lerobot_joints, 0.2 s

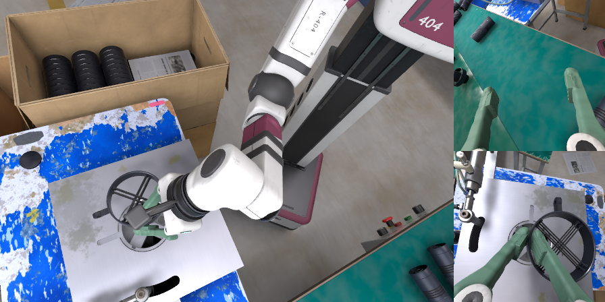R joints 30 11 81 -21 -90 -122, 546 -379 256, 35 -50 -79, -83 -56 -1, 2. L joints 35 36 46 84 -83 74, 526 312 186, 27 -74 -62, -96 -16 -23, 100. Torso joints 827. Camera 604 -286 749, -45 -1 -89, -32 93 15
{"right_j1.pos": 30.0, "right_j2.pos": 10.7, "right_j3.pos": 80.5, "right_j4.pos": -20.6, "right_j5.pos": -89.7, "right_j6.pos": -122.2, "right_grip.pos": 2, "left_j1.pos": 34.6, "left_j2.pos": 35.5, "left_j3.pos": 45.7, "left_j4.pos": 83.7, "left_j5.pos": -83.1, "left_j6.pos": 73.7, "left_grip.pos": 100, "t1.pos": 827.1}

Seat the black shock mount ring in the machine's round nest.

{"right_j1.pos": 34.4, "right_j2.pos": 9.0, "right_j3.pos": 68.2, "right_j4.pos": -23.1, "right_j5.pos": -83.2, "right_j6.pos": -116.3, "right_grip.pos": 0, "left_j1.pos": 34.3, "left_j2.pos": 35.6, "left_j3.pos": 46.2, "left_j4.pos": 83.8, "left_j5.pos": -83.2, "left_j6.pos": 74.0, "left_grip.pos": 100, "t1.pos": 827.1}
